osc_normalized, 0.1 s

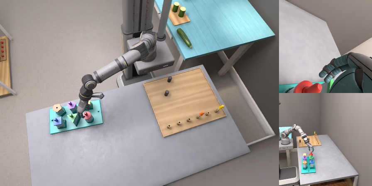R 403 -507 974, 1 -2 -100, 62 -78 2, 32, tips 12 17 105, 21 62 105, 6 62 105. Base. Camera 802 -363 1988, -38 17 -91, 33 94 4

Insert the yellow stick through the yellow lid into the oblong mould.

[0.031, 0.113, 0.053, 0.000, 0.001, 0.015, -0.07, 0.000, 0.000, 0.000, 0.000, 0.000, 0.000, 0.000, 0.000, 0.000, 0.000, 0.000, 0.000]
